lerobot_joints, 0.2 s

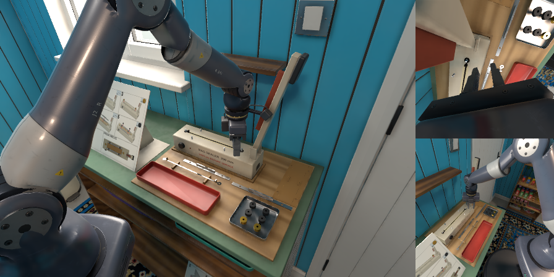R joints 45 51 76 0 53 46, 423 -369 125, 0 0 -100, -100 2 0, 28. Torso joints 584. Base. Camera -168 -311 600, 81 4 -59, 1 -100 -6
{"j1.pos": 45.4, "j2.pos": 51.5, "j3.pos": 75.5, "j4.pos": 0.0, "j5.pos": 52.9, "j6.pos": 45.7, "grip.pos": 26, "t1.pos": 584.3, "forward.pos": 0.0, "left.pos": 0.0, "turn_left.pos": 0.0}

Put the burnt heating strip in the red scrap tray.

{"j1.pos": 43.3, "j2.pos": 54.4, "j3.pos": 68.5, "j4.pos": 0.5, "j5.pos": 57.0, "j6.pos": 67.0, "grip.pos": 26, "t1.pos": 584.2, "forward.pos": 0.0, "left.pos": 0.0, "turn_left.pos": 0.0}
